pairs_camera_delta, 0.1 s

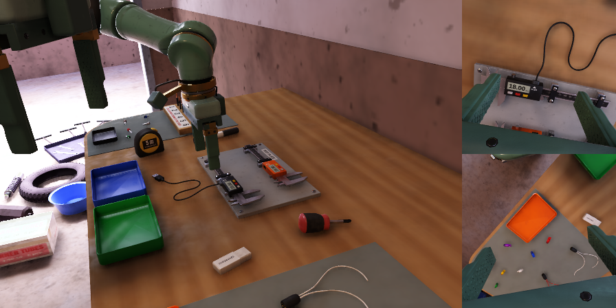R -165 -38 387, 8 90 42, 23 -43 87, 110. L -49 -1 784, 9 90 42, -34 -37 86, 88. Camera 423, -9 -90 -42

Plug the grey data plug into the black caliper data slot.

R: position x=+0 y=+0 z=+0 rotation rx=+0.0 ry=+0.0 rz=-0.1 | L: position x=-15 y=-32 z=-20 rotation rx=+0.0 ry=-0.1 rz=+0.2 grip=+22
